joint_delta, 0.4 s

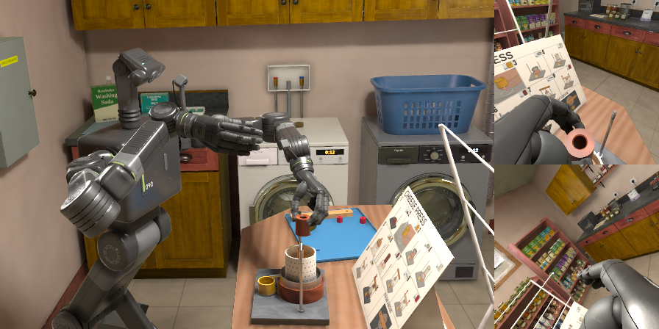R joints 98 50 -59 131 -145 93 -30, 475 -161 524, 80 57 -16, 59 -81 4, 96, tips 15 -12 123, 21 106 124, 4 106 125, -13 107 122, -28 104 102. L joints 91 35 -87 95 80 -43 66, 542 -4 241, -11 -60 -79, -98 19 0, 33, tips 15 -22 124, 24 -70 125, 6 -71 125, -10 -42 56, -22 -42 51. Torso joints 346. Base. Camera 1035 -1310 874, -42 85 -32, 90 44 -3

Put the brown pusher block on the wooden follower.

R500501500501500500500500 L473489483481527536433485t501486498i499506499m500507498r500500500l501501501
